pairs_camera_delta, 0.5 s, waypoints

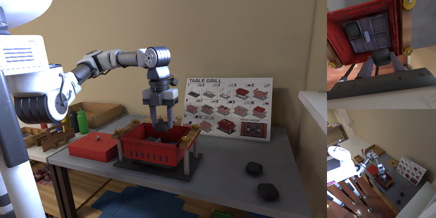R -4 52 702, 7 96 27, 92 4 -38, 47. Base. Camera 423, -6 -96 -28

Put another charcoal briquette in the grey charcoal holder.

position x=-84 y=+16 z=+62 rotation rx=+0.2 ry=+2.0 rz=+0.9 grip=-10 | base forward=+0 left=+0 turn_left=+0.0
